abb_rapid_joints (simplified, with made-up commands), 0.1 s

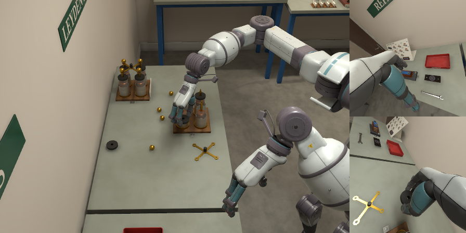R joints 119 106 -89 115 92 -52 -3, 536 -606 175, 1 0 -100, 98 19 1, 47, tips 21 24 153, 30 91 154, 5 92 154. L joints 112 16 -50 97 46 -113 56, 777 -31 403, 0 0 -100, -100 0 0, 119, tips 22 14 152, 30 -130 154, 6 -130 154. Torso joints 397. Base. Camera 1322 352 1243, -46 -60 -65, -79 62 -1
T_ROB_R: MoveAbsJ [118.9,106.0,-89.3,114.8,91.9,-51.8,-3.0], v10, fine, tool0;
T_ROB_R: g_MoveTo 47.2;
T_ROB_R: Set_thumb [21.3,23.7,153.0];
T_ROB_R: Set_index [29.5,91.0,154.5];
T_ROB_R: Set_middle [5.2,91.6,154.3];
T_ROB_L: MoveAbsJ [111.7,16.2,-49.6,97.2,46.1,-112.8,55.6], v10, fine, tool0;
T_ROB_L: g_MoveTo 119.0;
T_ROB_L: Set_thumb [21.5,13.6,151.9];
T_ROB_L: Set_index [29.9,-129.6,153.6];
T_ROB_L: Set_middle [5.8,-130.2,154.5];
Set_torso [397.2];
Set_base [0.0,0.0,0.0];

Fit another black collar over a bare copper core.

T_ROB_R: MoveAbsJ [119.5,109.7,-87.1,112.0,97.5,-55.4,-10.6], v400, fine, tool0;
T_ROB_R: g_MoveTo 32.3;
T_ROB_R: Set_thumb [22.2,38.2,150.3];
T_ROB_R: Set_index [29.2,81.3,152.7];
T_ROB_R: Set_middle [5.5,86.4,153.2];
T_ROB_L: MoveAbsJ [111.5,16.3,-49.7,97.2,46.1,-112.7,55.6], v20, fine, tool0;
Set_base [0.0,-0.1,0.0];
